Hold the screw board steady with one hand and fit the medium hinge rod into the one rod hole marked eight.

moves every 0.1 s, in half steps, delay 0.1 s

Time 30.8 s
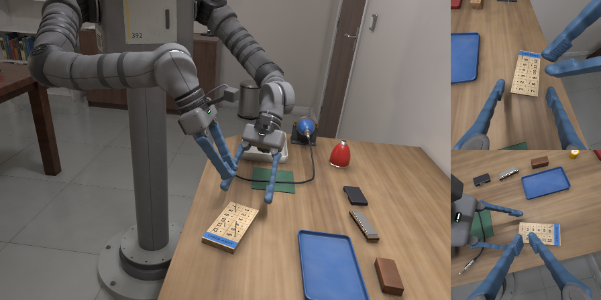C527 R507595413549586489478500403013e398550450 L518610418472574439409500542096e545571540

R479484504 L509444517
L504466510
hold
hold
hold
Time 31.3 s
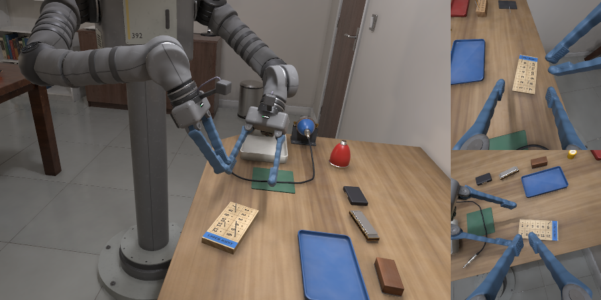C527 R505593413549586489478500402013e395550449 L519603420472574440409500542096e548568541

hold
hold
hold
hold
hold
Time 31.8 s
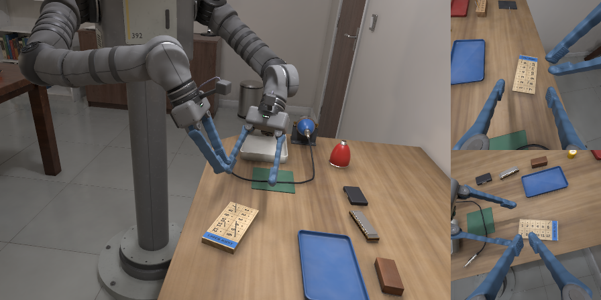C527 R504593413549586489478500402013e395550449 L519603420472574440409500542096e548568541

hold
hold
hold
hold
hold
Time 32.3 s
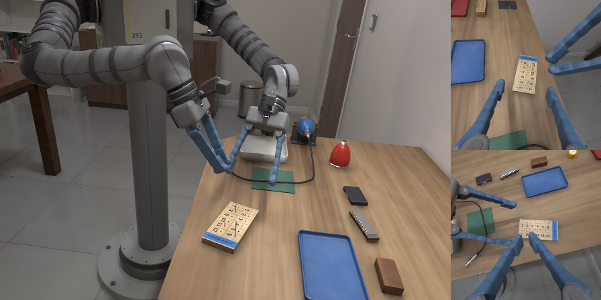C527 R504593413549586489478500402013e395550449 L519603420472574440409500542096e548568541

done
